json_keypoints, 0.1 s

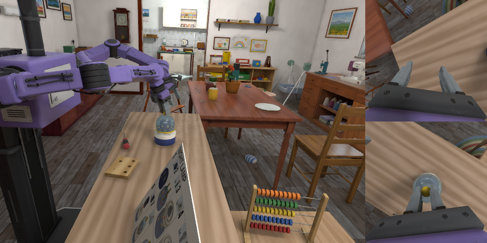R 552 155 949, 25 24 -94, 70 -71 0, 23. L 586 413 934, 38 12 -92, -47 -83 -31, 68. Base. Camera 643 -925 1328, 0 93 -37, 100 2 5
{"right": {"points": [521.7, 125.8, 1061.0, 537.1, 170.3, 948.5, 567.2, 139.6, 948.7]}, "left": {"points": [540.8, 398.9, 1043.6, 565.6, 377.3, 920.2, 607.2, 449.6, 946.9]}, "base": [0.0, 0.0, 0.000]}

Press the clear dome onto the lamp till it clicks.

{"right": {"points": [520.9, 125.7, 1056.7, 544.3, 162.0, 944.3, 558.4, 147.7, 944.4]}, "left": {"points": [540.6, 398.7, 1043.7, 565.4, 377.2, 920.3, 606.9, 449.4, 947.1]}}
